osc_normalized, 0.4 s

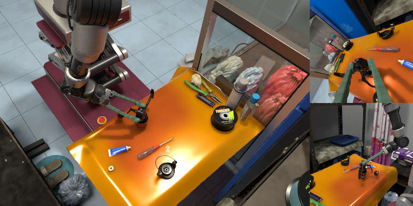R 480 -32 112, 58 60 -55, 40 -80 -44, 41. Camera 898 -342 909, -42 40 -82, 64 77 4

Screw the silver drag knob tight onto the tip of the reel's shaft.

[-0.022, 0.005, 0.001, -0.003, -0.009, -0.463, 0.34]
